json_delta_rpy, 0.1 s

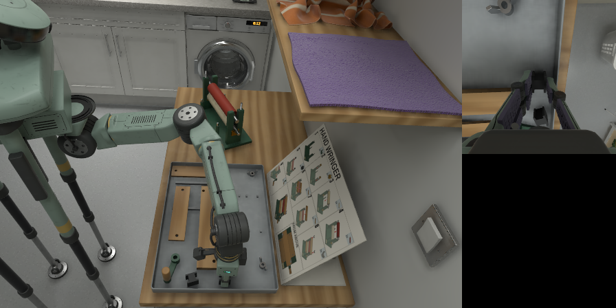R 536 -502 41, 0 0 -100, -35 -94 0, 24. Base. Camera 371 -829 890, 29 64 -71, 93 -35 7

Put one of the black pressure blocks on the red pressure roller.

{"arm": {"position": {"x": 0.6, "y": 0.4, "z": 2.8}, "grip": 0.00}}
